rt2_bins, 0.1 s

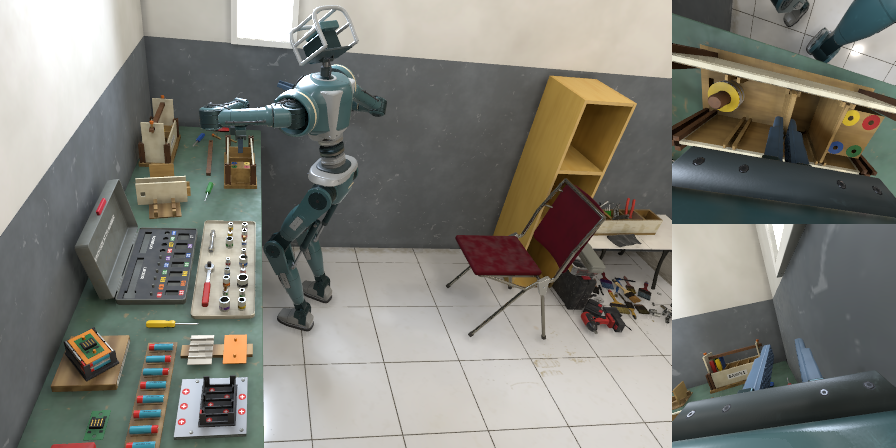R 397 -326 287, 94 29 20, 29 -96 0, 31. L 356 115 110, 0 0 -100, -55 84 0, 5. Base. Camera -745 1898 1143, 26 -79 -56, -92 -39 11

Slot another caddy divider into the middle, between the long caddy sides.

0 128 128 128 128 128 128 183 128 128 124 128 128 128 255 128 128 128
